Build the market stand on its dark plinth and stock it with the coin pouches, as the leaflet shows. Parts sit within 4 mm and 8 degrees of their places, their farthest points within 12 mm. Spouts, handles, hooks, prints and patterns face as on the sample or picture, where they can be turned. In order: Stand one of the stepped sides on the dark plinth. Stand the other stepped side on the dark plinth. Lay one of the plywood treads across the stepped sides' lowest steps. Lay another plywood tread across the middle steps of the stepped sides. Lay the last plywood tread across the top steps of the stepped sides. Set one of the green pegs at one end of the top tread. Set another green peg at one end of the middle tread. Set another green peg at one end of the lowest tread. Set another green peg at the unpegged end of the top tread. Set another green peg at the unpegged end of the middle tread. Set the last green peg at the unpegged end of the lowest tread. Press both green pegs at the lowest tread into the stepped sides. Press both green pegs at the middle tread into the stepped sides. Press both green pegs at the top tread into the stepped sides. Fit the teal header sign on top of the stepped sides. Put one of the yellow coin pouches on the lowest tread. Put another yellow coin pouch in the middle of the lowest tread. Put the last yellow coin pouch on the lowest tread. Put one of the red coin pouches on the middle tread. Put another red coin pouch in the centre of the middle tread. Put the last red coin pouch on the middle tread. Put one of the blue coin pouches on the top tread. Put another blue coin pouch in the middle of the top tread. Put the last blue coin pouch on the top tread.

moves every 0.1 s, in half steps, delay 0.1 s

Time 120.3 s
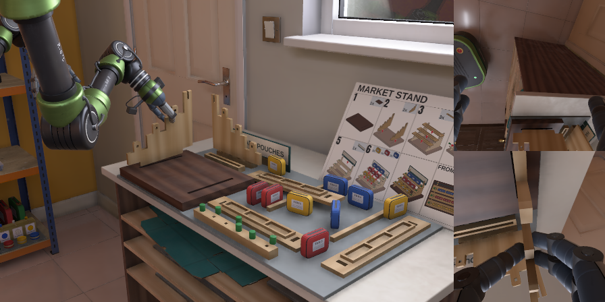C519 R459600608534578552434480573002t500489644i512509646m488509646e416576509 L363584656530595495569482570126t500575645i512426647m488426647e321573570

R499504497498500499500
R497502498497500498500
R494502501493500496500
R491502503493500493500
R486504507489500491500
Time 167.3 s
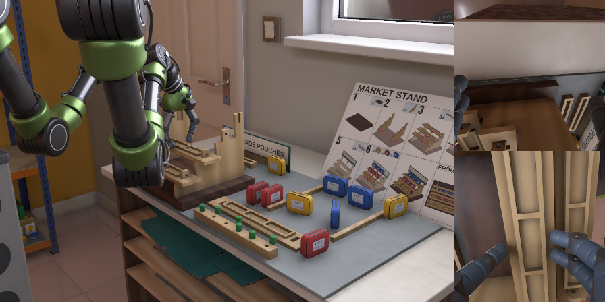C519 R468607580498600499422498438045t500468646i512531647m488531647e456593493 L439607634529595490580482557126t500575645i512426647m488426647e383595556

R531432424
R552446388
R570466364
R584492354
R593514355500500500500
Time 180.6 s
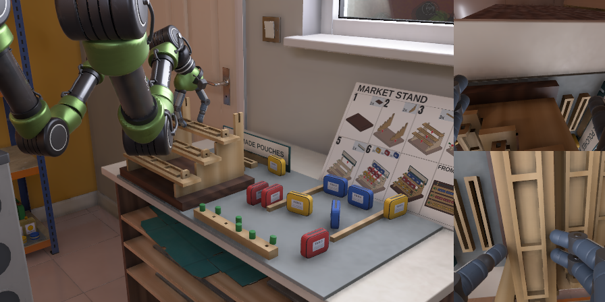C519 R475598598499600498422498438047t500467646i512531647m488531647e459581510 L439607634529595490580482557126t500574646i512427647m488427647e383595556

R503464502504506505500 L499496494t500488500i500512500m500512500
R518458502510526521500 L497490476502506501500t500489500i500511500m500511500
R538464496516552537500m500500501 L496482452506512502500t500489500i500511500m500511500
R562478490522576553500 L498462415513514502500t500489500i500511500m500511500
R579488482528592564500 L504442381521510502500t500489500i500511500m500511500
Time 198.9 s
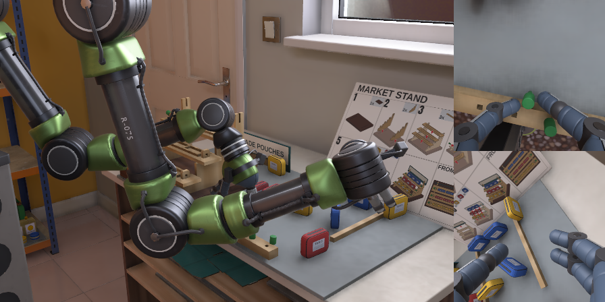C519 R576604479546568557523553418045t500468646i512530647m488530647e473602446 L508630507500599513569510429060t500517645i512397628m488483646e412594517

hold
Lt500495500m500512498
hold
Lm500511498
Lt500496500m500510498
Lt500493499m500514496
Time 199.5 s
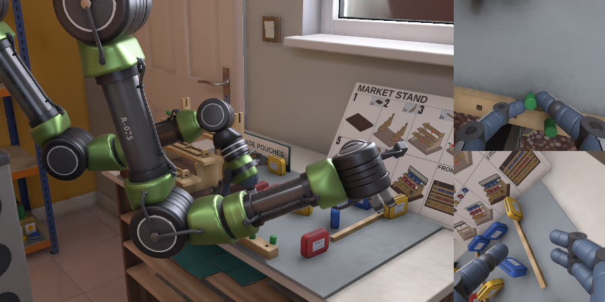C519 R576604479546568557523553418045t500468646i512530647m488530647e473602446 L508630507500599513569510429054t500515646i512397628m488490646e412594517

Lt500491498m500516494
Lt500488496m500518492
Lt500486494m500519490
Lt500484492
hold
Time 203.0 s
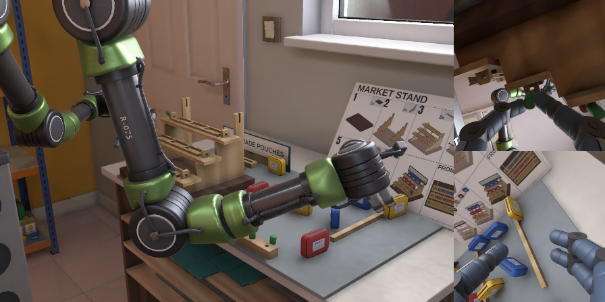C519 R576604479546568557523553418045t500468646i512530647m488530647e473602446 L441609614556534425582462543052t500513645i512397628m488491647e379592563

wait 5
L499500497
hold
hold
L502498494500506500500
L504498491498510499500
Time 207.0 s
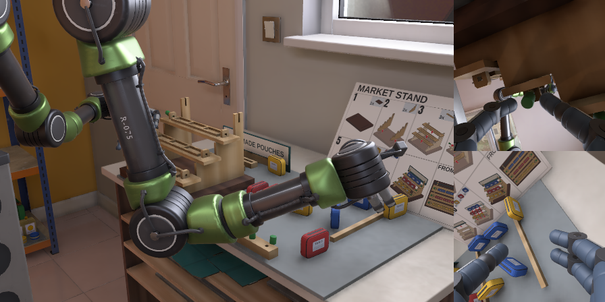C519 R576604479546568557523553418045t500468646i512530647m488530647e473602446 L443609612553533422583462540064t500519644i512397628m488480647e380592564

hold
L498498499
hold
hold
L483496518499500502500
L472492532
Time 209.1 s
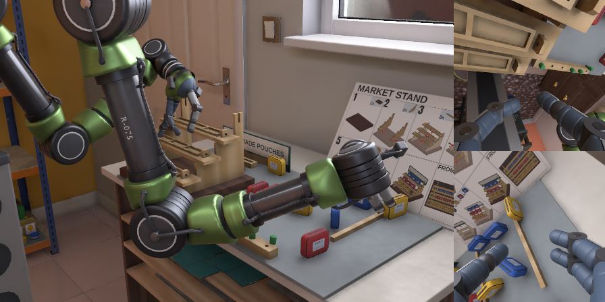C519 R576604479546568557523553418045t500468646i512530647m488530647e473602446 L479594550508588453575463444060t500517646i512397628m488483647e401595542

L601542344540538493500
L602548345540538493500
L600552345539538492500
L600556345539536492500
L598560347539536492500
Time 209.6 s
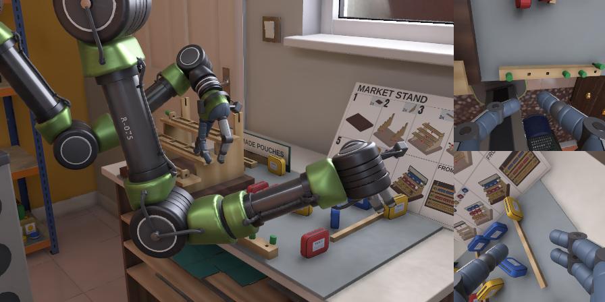C519 R576604479546568557523553418045t500468646i512530647m488530647e473602446 L499604520502597477555480419060t500517646i512397628m488483647e413593529

L600564348537534491500
L599566350536534493500
L597566353534534491500
L590564360534532491500
L573560385530528491500
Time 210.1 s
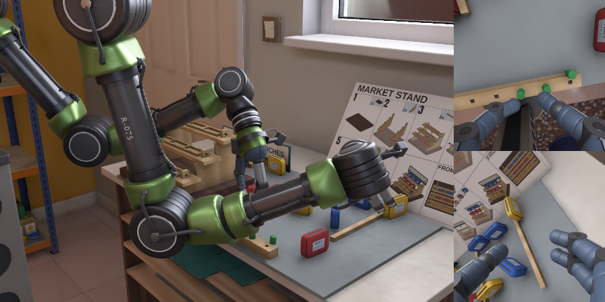C519 R576604479546568557523553418045t500468646i512530647m488530647e473602446 L519616492504600501534499406060t500517646i512397628m488483647e427584515

L551552416523522494500
L529536452515514495500
hold
hold
hold
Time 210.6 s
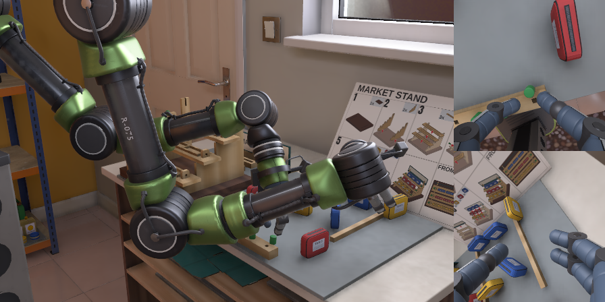C519 R576604479546568557523553418045t500468646i512530647m488530647e473602446 L525623481507599511525509404060t500517646i512397628m488483647e433579508

hold
hold
L497508501498500499500
L498516503
L497524505
L496526502498500499500
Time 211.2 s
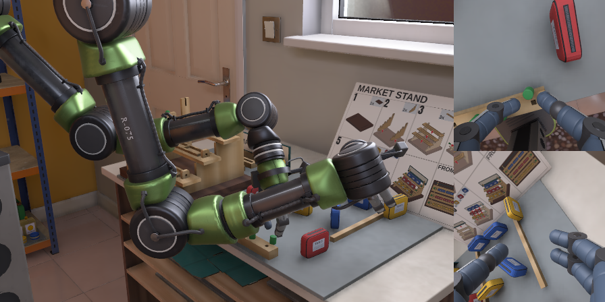C519 R576604479546568557523553418045t500468646i512530647m488530647e473602446 L526625481507599511525508403060t500517646i512397628m488483647e433579508

L496528502
L497526501
L497518501
hold
Lt500501500
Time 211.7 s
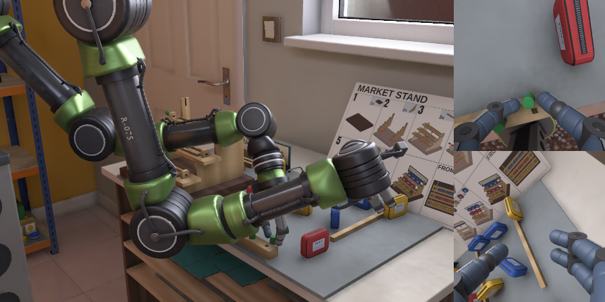C519 R576604479546568557523553418045t500468646i512530647m488530647e473602446 L526630482508599510525508403060t500517645i512397628m488483647e432580508

hold
Lt500502501
Lt500503501
L497500501t500504501
L503488502500502500500
L512478508498504503500t500505502
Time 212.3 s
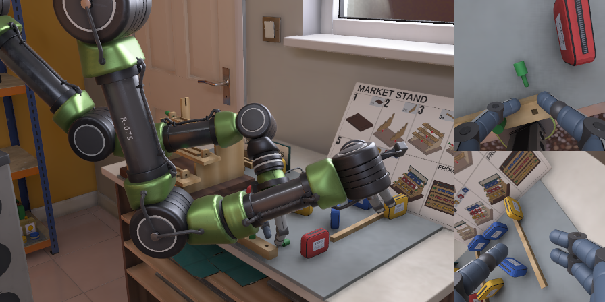C519 R576604479546568557523553418045t500468646i512530647m488530647e473602446 L526630482508599510524508403061t500518645i512397628m488483647e432580508

L531482523492512509500t500503501
L546494540485520516500t500499500
L543514540485520516500t500497499
L529530529488514511500t500497499
L511536512
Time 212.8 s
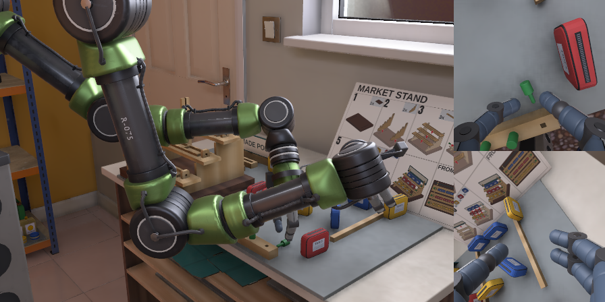C519 R576604479546568557523553418045t500468646i512530647m488530647e473602446 L533630487500600502514502401062t500519646i512397628m488483647e444568512

L499534504
L494522501t500499500
hold
L493504507
L490500512
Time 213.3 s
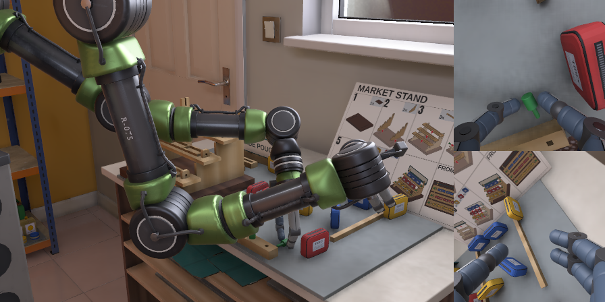C519 R576604479546568557523553418045t500468646i512530647m488530647e473602446 L533635488499600501513501401060t500517646i512397628m488483647e446566512

L482498520
L478498522
L477498523
L480498520
L487496513
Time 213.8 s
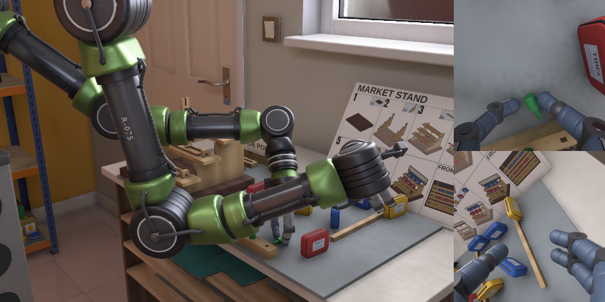C519 R576604479546568557523553418045t500468646i512530647m488530647e473602446 L530635491499600501513501401060t500517646i512397628m488483647e443570514

L492492504
L497484501
L496472499500496500500
L494454498500476500500
L489440498500454500500
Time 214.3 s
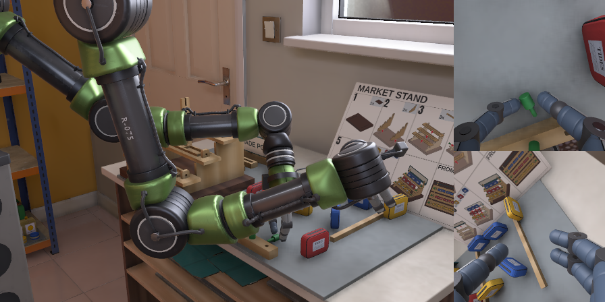C519 R576604479546568557523553418045t500468646i512530647m488530647e473602446 L529631492499600501516501401060t500517646i512397628m488483647e440573515

L487428498498436499500
L485426497498428499500
L488434497499434497500
L491448496500446500500
L492466497500466500500
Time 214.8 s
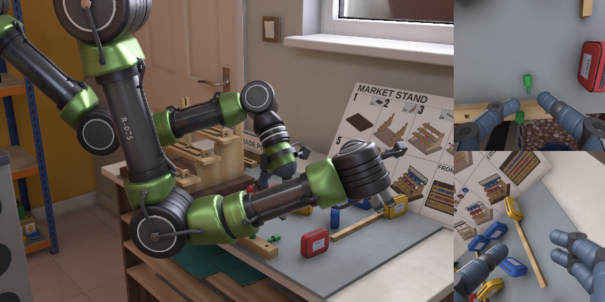C519 R576604479546568557523553418045t500468646i512530647m488530647e473602446 L528619492500600500555500417060t500517646i512397628m488483647e433580514

hold
hold
hold
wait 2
Lt500503501i500501501m500498500
Lt500517505i500508507m500484504
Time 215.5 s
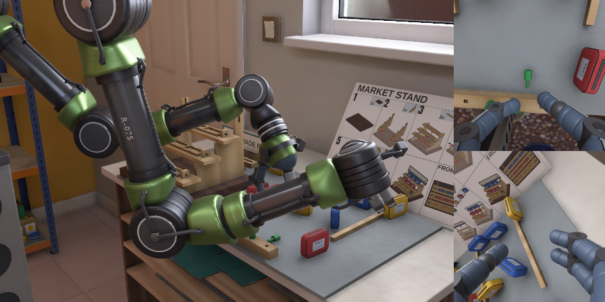C519 R576604479546568557523553418045t500468646i512530647m488530647e473602446 L527617492499600500562501421061t500518646i512397628m488483647e432580513

Lt500536505i500519513m500467504
Lt500548500i500526516m500451500
Lt500543496i500523513m500460497
Lt500527494i500514507m500471495
hold
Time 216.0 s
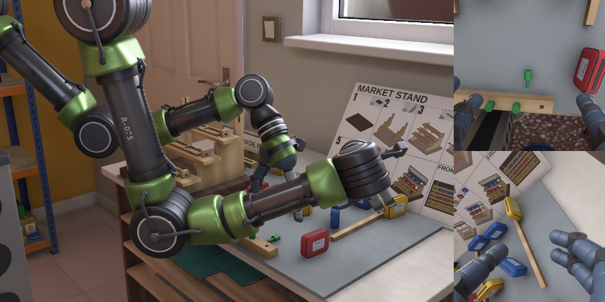C519 R576604479546568557523553418045t500468646i512530647m488530647e473602446 L527617492499600500562501421126t500571647i512423646m488433649e433580513

hold
hold
Lt500492500i500509500m500507499
Lt500488500i500512500m500511499
Lt500488500i500512500m500511500
Lt500489500i500511500m500511500
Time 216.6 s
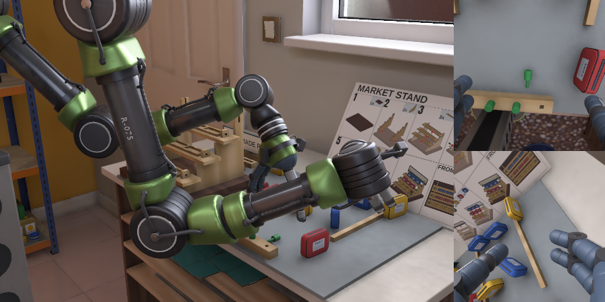C519 R576604479546568557523553418045t500468646i512530647m488530647e473602446 L527617492499600500562501421118t500568646i512433647m488433647e433580513

Lt500489500i500511500m500512500
L497500501t500489500i500511500m500511500
Lt500489500i500511500m500511500
L497500501500498500500t500489498i500511498m500512497
L497502501t500489494i500512494m500512494
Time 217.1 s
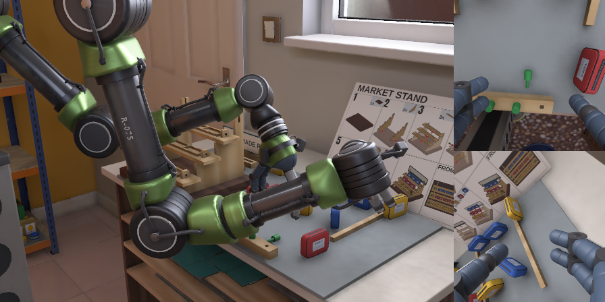C519 R576604479546568557523553418045t500468646i512530647m488530647e473602446 L527617492499600500562501421082t500550646i512451647m488451647e432580513

Lt500488489i500512489m500512488
L497502498t500487485i500512485m500512486
L497502498t500489489i500511489m500511490
L496504499t500489494i500510494m500510495
L497504501t500490498i500510498m500510498
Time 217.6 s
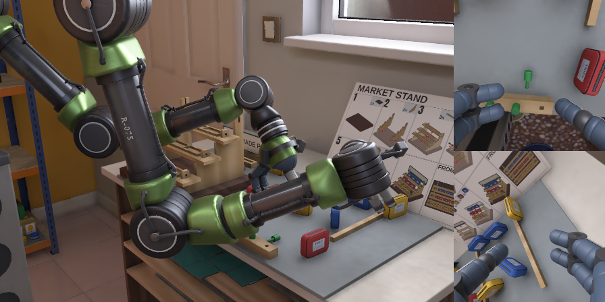C519 R576604479546568557523553418045t500468646i512530647m488530647e473602446 L527617492499600500562501422044t500531631i512470631m488470632e432580513

L497504501t500494499i500505499m500506499
L497504501t500494500i500505500m500506500
L497506501t500497499i500501500m500502500
L497506501t500493496i500505498m500505498
L497508501501498498500t500498499i500501500m500502499
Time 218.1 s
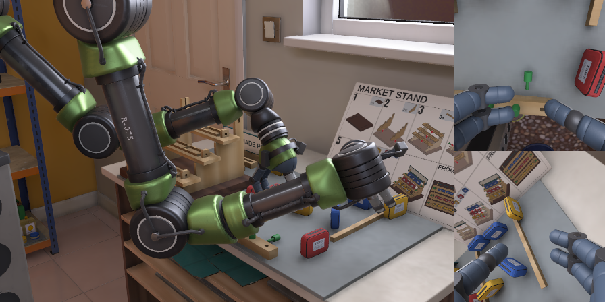C519 R576604479546568557523553418045t500468646i512530647m488530647e473602446 L527619492499600500562501422027t500522630i512477631m488479631e432580513

L497508501t500495498i500504499m500505498
L496510499t500501501i500500501m500500501
L496510499t500502502i500501501m500499501
L496510499
L497512501
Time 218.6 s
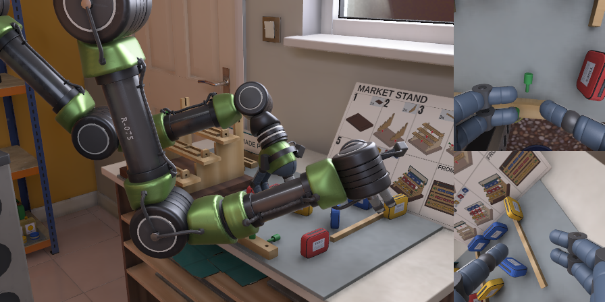C519 R576604479546568557523553418045t500468646i512530647m488530647e473602446 L527621492500600501563501422022t500520629i512480630m488481630e431581513

L497512501
L497514501
L496514502498500499500
L494516501
L494516501
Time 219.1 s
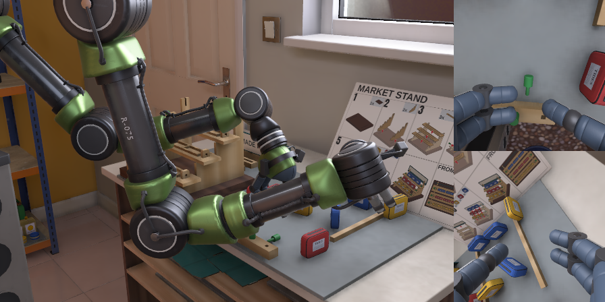C519 R576604479546568557523553418045t500468646i512530647m488530647e473602446 L527624492500600500563500422023t500521630i512480631m488481630e431582514

L496518499
L497518501
L497518501
L497520501
L497520501500498500500
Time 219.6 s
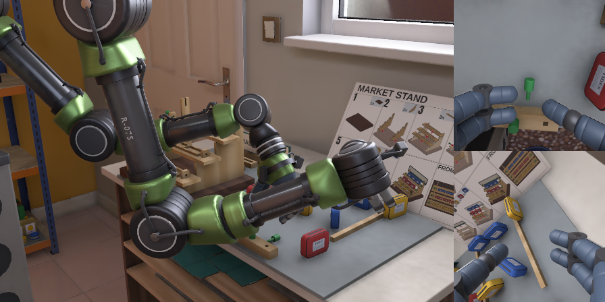C519 R576604479546568557523553418045t500468646i512530647m488530647e473602446 L527627493500600500563500422023t500521630i512480631m488481630e430582514

hold
L497508501
hold
hold
hold
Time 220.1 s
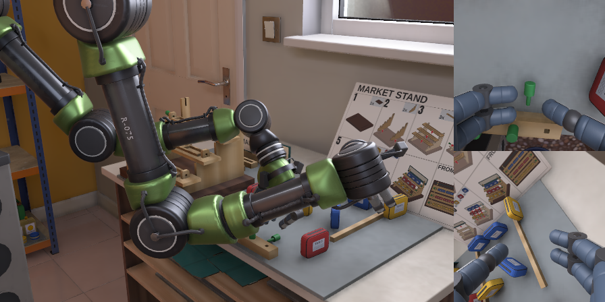C519 R576604479546568557523553418045t500468646i512530647m488530647e473602446 L527630493500600500564500423023t500521630i512480631m488481630e430583514

L496508499
L496520499501502498500
L496530499
L496534499
L496536499
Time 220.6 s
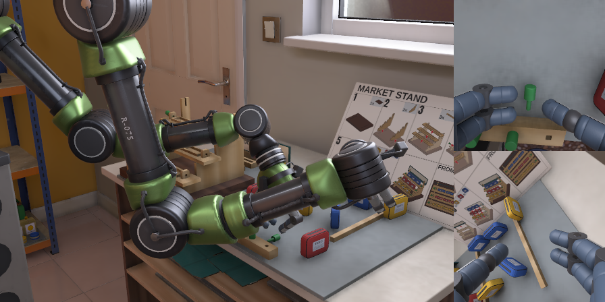C519 R576604479546568557523553418045t500468646i512530647m488530647e473602446 L527634493500600500563500422023t500521630i512480631m488481630e429583514

L496534499
L496524499
hold
hold
hold
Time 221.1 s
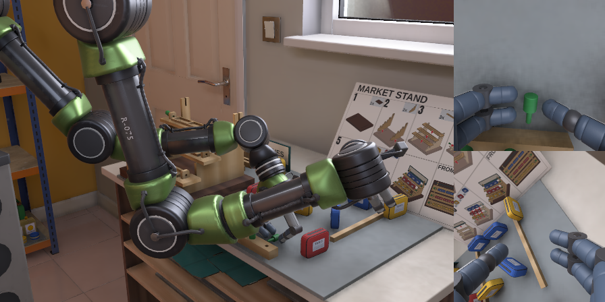C519 R576604479546568557523553418045t500468646i512530647m488530647e473602446 L527639493500600500563500422023t500521630i512480631m488481630e429583514

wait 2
L497500501
L498502499
L498504499
L498504499
L497504501
L497504501
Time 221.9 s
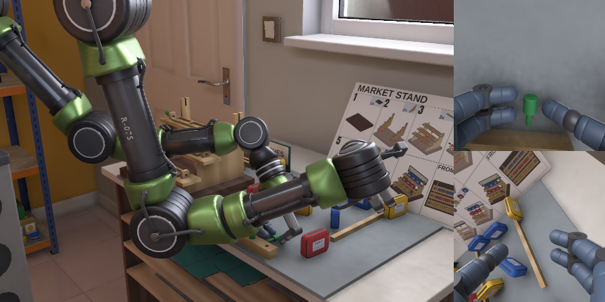C519 R576604479546568557523553418045t500468646i512530647m488530647e473602446 L527639493501600500563500422023t500521629i512480631m488481630e429583514

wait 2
Lt500497501i500504500m500504500
Lt500496501i500505500m500505500
Li500505500
Lt500495500i500505500m500505500
Lt500495500i500505500m500505500
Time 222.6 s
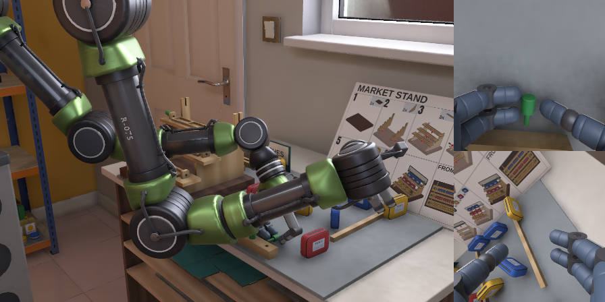C519 R576604479546568557523553418045t500468646i512530647m488530647e473602446 L527639492501600500563499422016t500518630i512485631m488485630e429583514

Lt500495500i500505500m500505500
Lt500495500i500505500m500505500
Lt500499500i500501500m500501500
Lt500497498i500501499m500501499
L495504504t500496497i500502498m500502498
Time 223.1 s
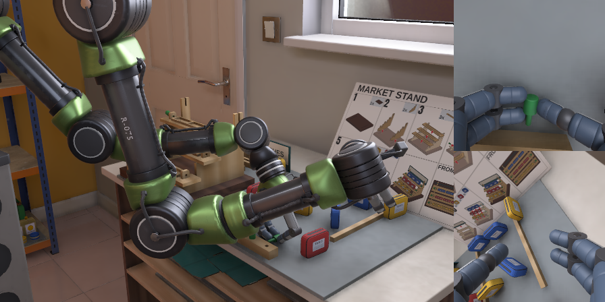C519 R576604479546568557523553418045t500468646i512530647m488530647e473602446 L527639492501600500563499422009t500515630i512489631m488489631e429583514

hold
hold
Li500503499
Lt500497499
L496502499
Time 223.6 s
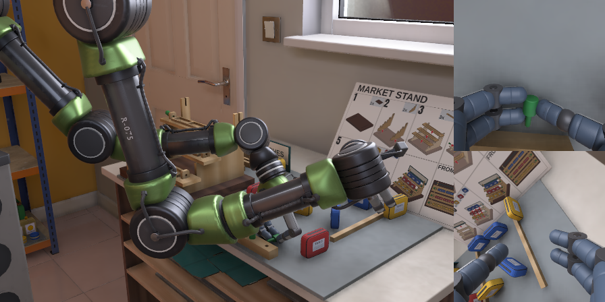C519 R576604479546568557523553418045t500468646i512530647m488530647e473602446 L527639493501600500563500422008t500514628i512489631m488489630e429583514

hold
L496504499
hold
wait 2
L496494502
L496484502
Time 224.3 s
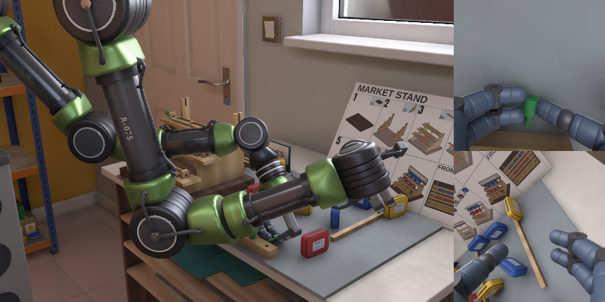C519 R576604479546568557523553418045t500468646i512530647m488530647e473602446 L527639493501600500563500422008t500514628i512489631m488489630e429583514

L497474501
L497466501
L494464501499506494500
L489464505498516484500
L477462513499532461500
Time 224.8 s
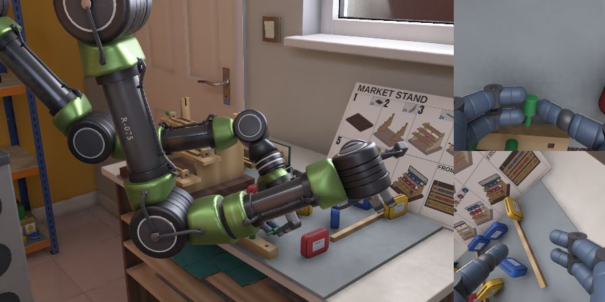C519 R576604479546568557523553418045t500468646i512530647m488530647e473602446 L526634493503600500561498421008t500514629i512489631m488489630e428584514

L464458522503548437500
L450458525506556415500
L440458525509556398500
L437464523514548392500
L436468520517538391500
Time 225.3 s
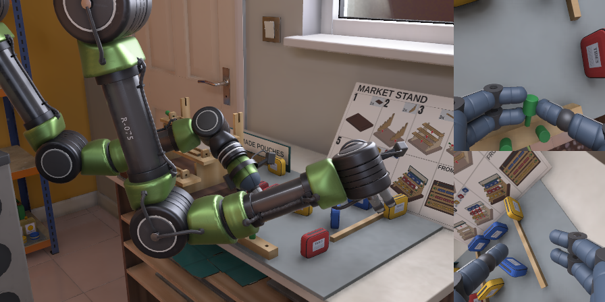C519 R576604479546568557524553418045t500468646i512530647m488530647e473602446 L519627497553585494524478405008t500514629i512489631m488489630e400599519

L439476520519528395500t500497500i500504498
L439484520520518401500
L441492521522508409500
L442500522523500414500
L443508525525492423500
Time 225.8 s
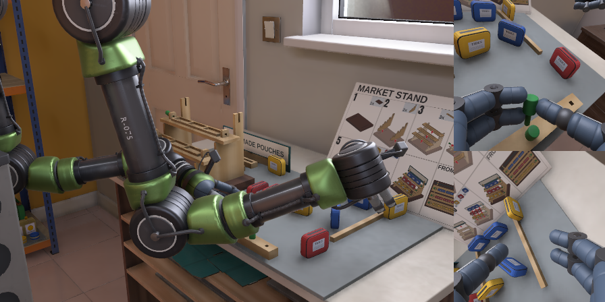C519 R576604479546568557523553418045t500468646i512530647m488530647e473602446 L510622500591541491498483401008t500515630i512489631m488489630e376604519

L445518526523488432500
L456528524522486448500
L466534518518486462500
L481526511513490477500
hold
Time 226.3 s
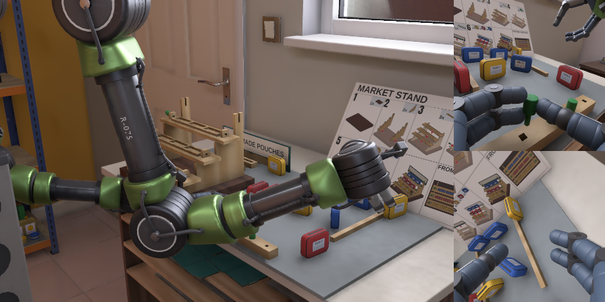C519 R576604479546568557523553418045t500468646i512530647m488530647e473602446 L502626504600504501501498400008t500515630i512489631m488489630e363603519

hold
hold
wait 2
L496502499496500499500
L496504499488500500500
L496506499
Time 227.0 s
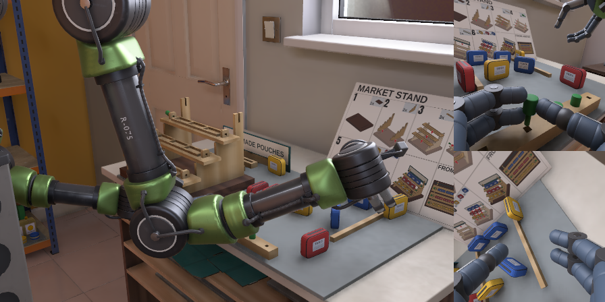C519 R576604479546568557523553418045t500468646i512530647m488530647e473602446 L501627505600501503503499400008t500515630i512489631m488489630e362603519

L497508501
L497510501
L497514501
hold
hold
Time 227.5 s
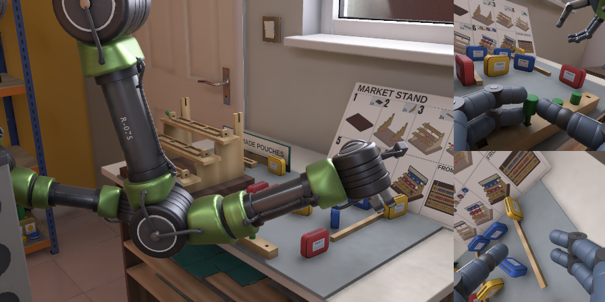C519 R576604479546568557523553418045t500468646i512530647m488530647e473602446 L501629505600501503503495400008t500515630i512489631m488489630e363603519

hold
hold
Lt500498499i500502499m500501500
L497504501t500499500i500501500m500500501
Lt500502500i500498500m500498500
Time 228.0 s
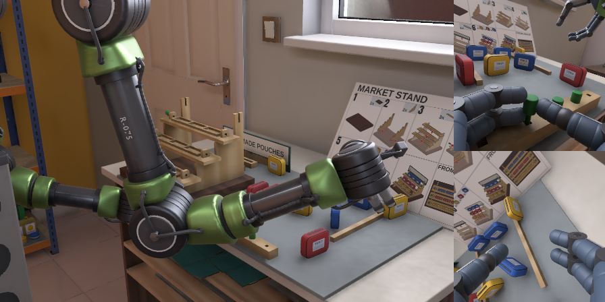C519 R576604479546568557523553418045t500468646i512530647m488530647e473602446 L501629505600501503503496400008t500515630i512489631m488489630e363603519

L497502501497502498500t500503500i500497500m500497500
Lt500504499i500496499m500495499
Lt500506500i500493500m500492500
Lt500503500i500494500m500491501
Lm500492501
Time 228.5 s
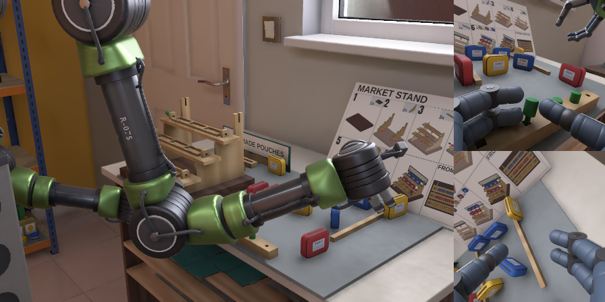C519 R576604479546568557523553418045t500468646i512530647m488530647e473602446 L501629505600501502502496400016t500519630i512485631m488486630e363603519

Lm500493501
Lt500500499
L493500503m500496500
L488480504498498496500
L486458503m500498500
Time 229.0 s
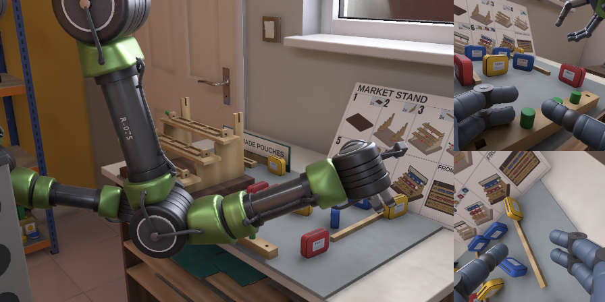C519 R576604479546568557523553418045t500468646i512530647m488530647e473602446 L501629505600501502502496400023t500520629i512481631m488479631e363603519

L500446486496510507500
L520448465496524521500m500503500
L542464451497534544500
L556482448502538566500m500503500
L559502462508528589500m500502500
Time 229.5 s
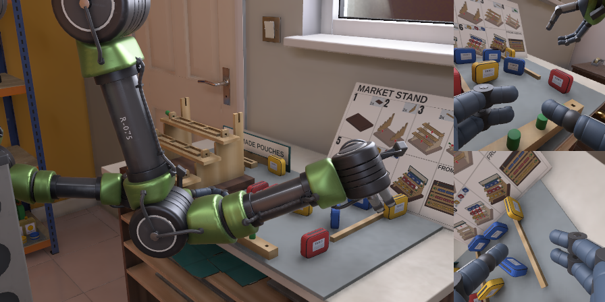C519 R576604479546568557523553418045t500468646i512530647m488530647e473602446 L504621499599513490491493401023t500520629i512481631m488479631e367604519

L551518484512516609500
L533526512517494624500
L510522533521478631500
L475506546526464632500
L448486547527460626500
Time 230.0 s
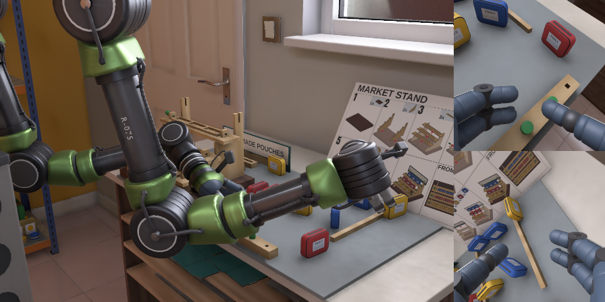C519 R576604479546568557523553418045t500468646i512530647m488530647e473602446 L512626498563577489491493401022t500520629i512481631m488481631e397600520

L437474538525464600500
L441470528519472573500
L457478517512482544500
hold
hold
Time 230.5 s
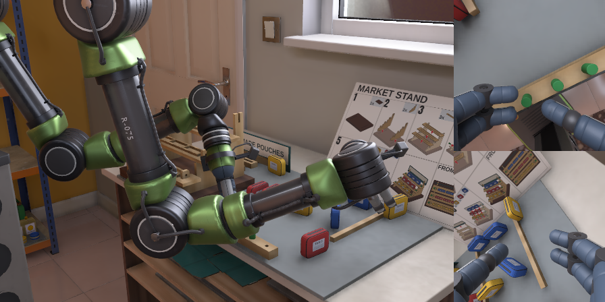C519 R576604479546568557523553418045t500468646i512530647m488530647e473602446 L501623505512599509511508401022t500520629i512481631m488481631e411594518

hold
hold
hold
Lt500502503i500498502m500498502
Lt500514512i500487511m500487511
Lt500534518i500467517m500467517
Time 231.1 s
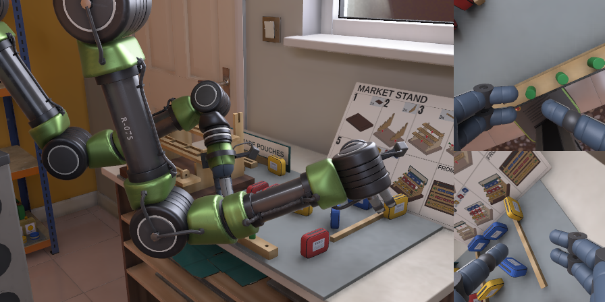C519 R576604479546568557523553418045t500468646i512530647m488530647e473602446 L501623505509599510512508401024t500522631i512480632m488480632e412594518

Lt500546514i500457514m500457514
Lt500540505i500462506m500462506
Lt500524499i500477500m500477500
Lt500511498i500486498m500486498
hold
